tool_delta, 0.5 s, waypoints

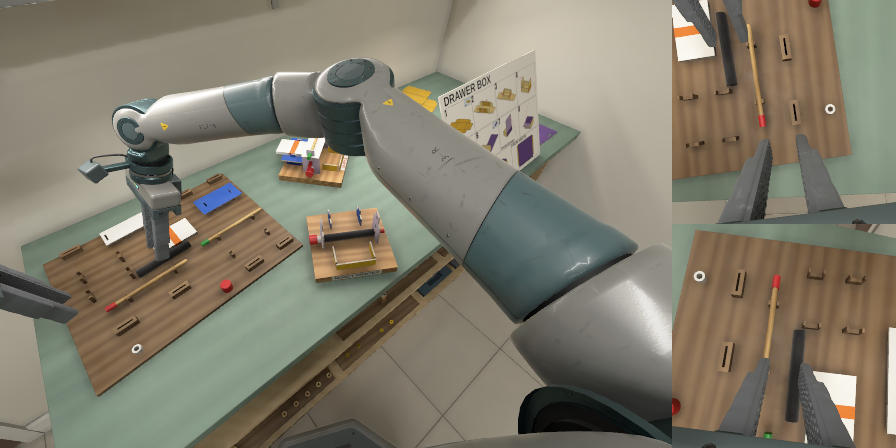R -365 505 369, -25 94 -25, -69 2 73, 33. L -438 454 216, 15 98 14, 70 0 -72, 28. Base. Camera 577, 0 76 65, 100 0 0

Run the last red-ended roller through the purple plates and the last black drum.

R516517524500501497500 L501500500500500500500 B500500500
